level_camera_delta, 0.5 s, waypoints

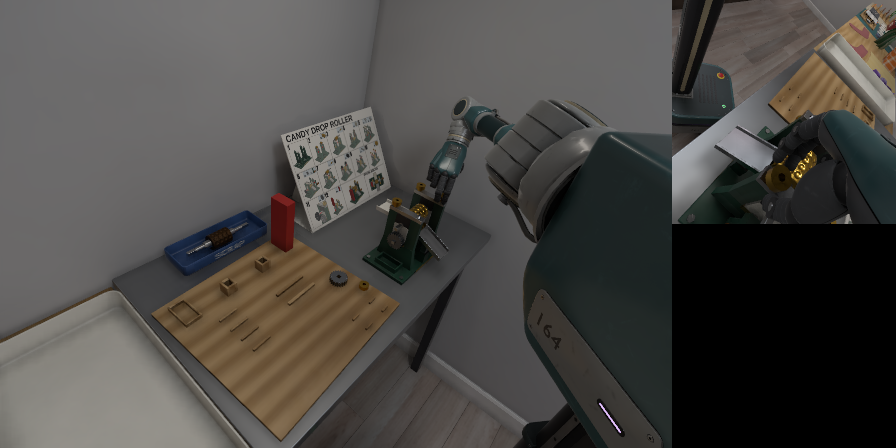R 348 506 840, 0 100 0, -48 0 -88, 31, tips 15 24 125, 23 70 125, 6 70 125, -10 40 66, -21 39 59. Base. Camera 703, 6 60 80, 99 -11 0

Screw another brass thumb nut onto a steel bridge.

R500500501500519500488t500503499i500491500m500493500r500500499l500501500 B500500500
